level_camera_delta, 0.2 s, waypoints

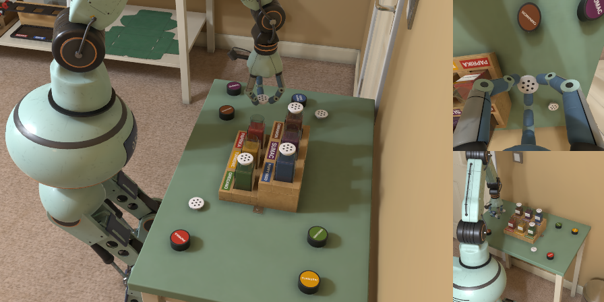R 99 859 1173, 0 100 0, 76 0 65, 32, tips 0 -25 146, 20 11 146, -20 12 146. Base. Camera 954, 0 67 74, 100 0 0

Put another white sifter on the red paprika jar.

R480450410499525501485t500506498i492496496m508495496 B500500500
